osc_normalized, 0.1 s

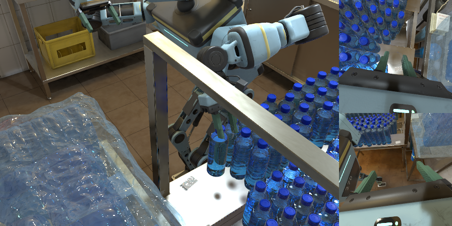R 437 -71 366, -6 81 -58, 99 13 9, 110. L 366 550 272, 6 50 -87, 100 -8 2, 36. Camera 887 1053 949, -41 -64 -65, -83 55 -1

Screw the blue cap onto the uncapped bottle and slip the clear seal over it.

[0.000, 0.000, 0.000, 0.000, 0.000, 0.000, -1.00, -0.052, -0.102, -0.005, 0.005, 0.004, -0.246, 0.39]
